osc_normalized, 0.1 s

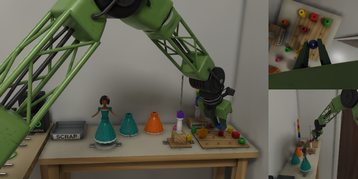R 1039 -99 63, 48 -5 -87, -10 -99 0, 25. Base. Camera 173 -495 465, 68 68 -27, 71 -70 1

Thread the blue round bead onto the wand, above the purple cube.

[-0.034, 0.025, 0.144, -0.002, -0.002, -0.026, 0.61, 0.000, 0.000, 0.000]
